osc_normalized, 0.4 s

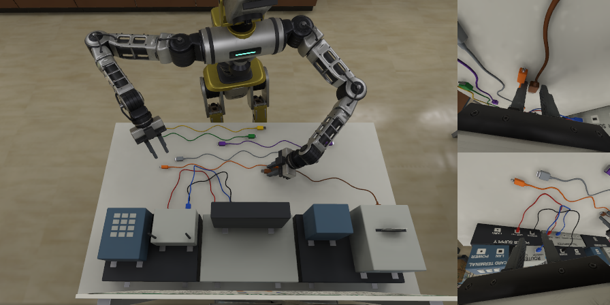R 359 -369 983, 55 20 -81, -34 94 0, 33. L 450 42 818, -15 -56 -82, 97 -26 0, 26. Base. Camera 837 -204 1864, -43 8 -90, 20 98 -1

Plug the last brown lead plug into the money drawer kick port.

[0.000, 0.000, 0.000, 0.000, 0.000, 0.000, 0.40, 0.006, 0.005, 0.034, 0.001, 0.002, 0.018, 1.00, 0.000, 0.000, 0.000]
